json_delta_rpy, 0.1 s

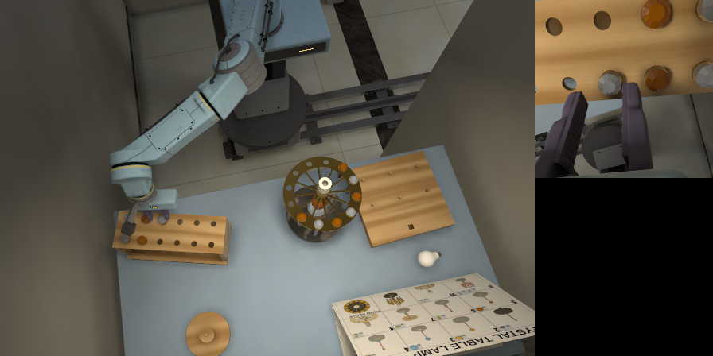R 662 -396 938, 30 -6 -95, -18 -98 1, 31. Base. Camera 996 -148 1947, -35 6 -94, 21 98 -2

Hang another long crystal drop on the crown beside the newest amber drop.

{"arm": {"position": {"x": 0.4, "y": 0.1, "z": -9.1}}}
